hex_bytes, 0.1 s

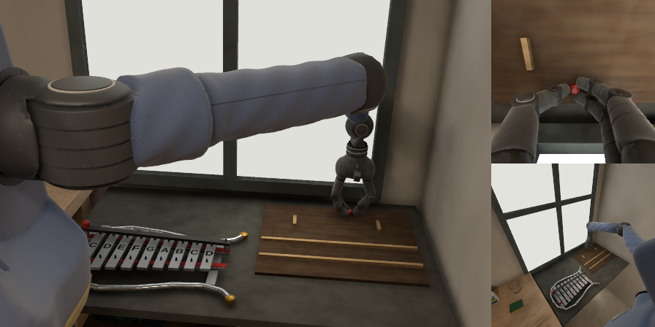R 326 795 1448, 0 100 0, -99 0 17, 9, tips 0 -18 177, 15 15 178, -15 13 179. Base. Camera 827, 1 41 91, 100 -2 0

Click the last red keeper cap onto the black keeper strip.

800800800800800800FFF8008227F18007E47F88007EA7FA800800800
